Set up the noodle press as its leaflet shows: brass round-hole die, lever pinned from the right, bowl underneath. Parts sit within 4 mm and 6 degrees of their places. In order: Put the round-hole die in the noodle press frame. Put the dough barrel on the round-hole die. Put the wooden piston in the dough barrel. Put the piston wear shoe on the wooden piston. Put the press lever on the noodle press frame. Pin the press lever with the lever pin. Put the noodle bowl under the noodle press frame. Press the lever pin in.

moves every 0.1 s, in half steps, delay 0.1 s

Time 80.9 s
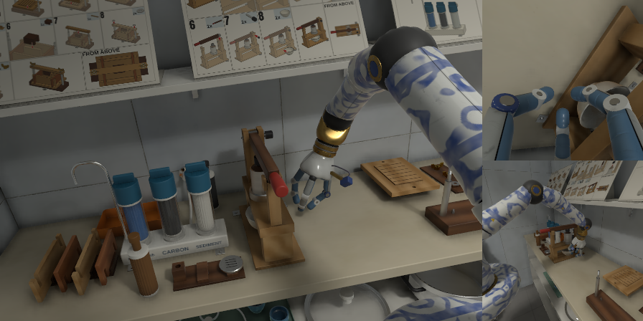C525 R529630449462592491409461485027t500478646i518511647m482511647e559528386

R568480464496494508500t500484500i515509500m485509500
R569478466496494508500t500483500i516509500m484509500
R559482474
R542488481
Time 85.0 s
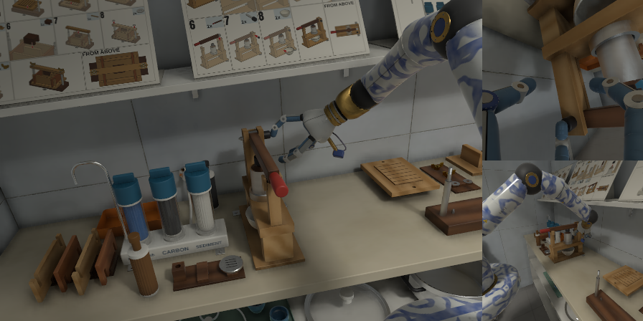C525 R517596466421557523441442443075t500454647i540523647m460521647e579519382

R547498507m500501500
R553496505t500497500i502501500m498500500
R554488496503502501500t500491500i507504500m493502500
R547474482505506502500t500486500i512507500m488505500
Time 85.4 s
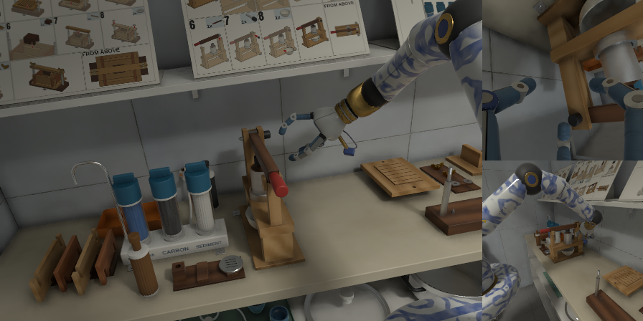C525 R526596467421558523441442443078t500454647i540523647m460525647e582519382

R535456467508508497500t500483500i515509500m485508500
R524442460509508495500t500483500i515509500m485508500
R518440460512506492500t500489500
R518444466514504491500
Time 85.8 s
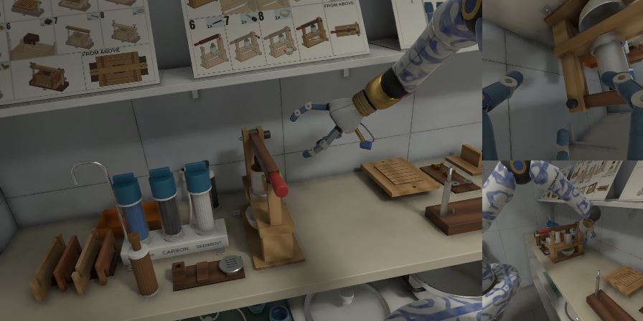C525 R534587461423557530438446443114t500435647i556532647m444532647e585510372

R517456475509502495500
R517468482503500497500
R512484492
R504494499500500500500
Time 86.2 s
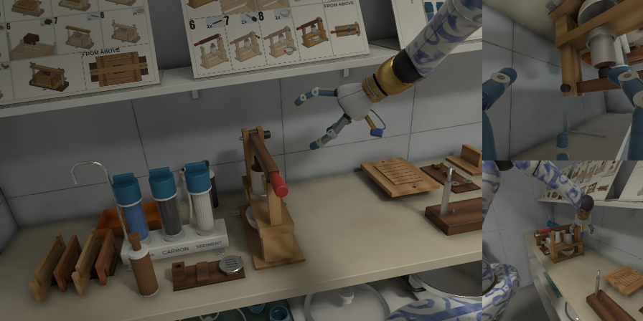C525 R538578456427558536434453441124t500429647i561535647m439535647e585501362

hold
R500500500
hold
hold
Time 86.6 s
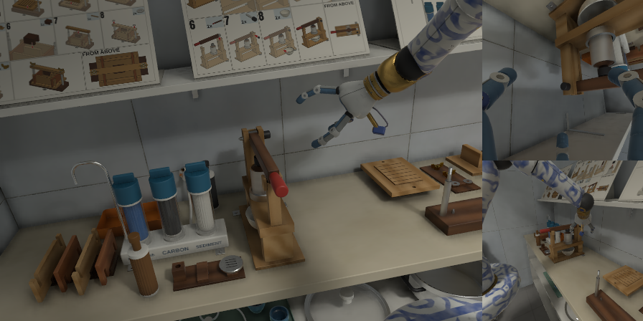C525 R538577456427558536434453441125t500429647i561535647m439535647e585501361

hold
hold
hold
hold
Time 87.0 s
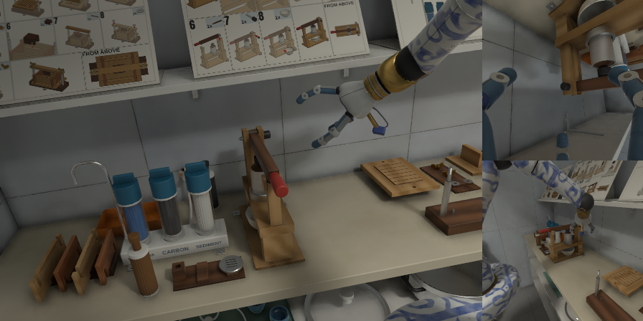C525 R538577456427558536434453441125t500429647i561535647m439535647e585501362

done
